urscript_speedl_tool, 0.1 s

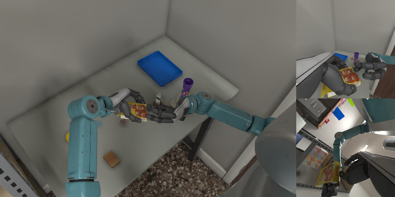R 49 709 507, -98 -18 13, -4 -41 -91, 13, tips 22 46 120, 21 91 126, 4 56 125. L 15 730 508, 67 74 -6, -13 4 -99, 53, tips 15 -12 124, 21 -79 125, 4 -79 125. Base. Camera 940, 5 79 61, 100 -6 0

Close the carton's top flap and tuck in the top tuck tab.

speedl(in_tool([-0.019, 0.005, -0.025, -0.01, -0.12, 0.01]), a=5) # right
rq_move(221) # right
set_thumb([0.005, 0.030, -0.005]) # right
set_index([0.000, 0.000, 0.000]) # right
set_middle([0.000, 0.000, 0.000]) # right
speedl(in_tool([0.000, 0.000, 0.000, 0.00, 0.00, 0.00]), a=5) # left
rq_move(155) # left
set_thumb([0.000, 0.000, 0.000]) # left
set_index([0.000, 0.000, 0.000]) # left
set_middle([0.000, 0.000, 0.000]) # left
set_base([0.000, 0.000, 0.00])
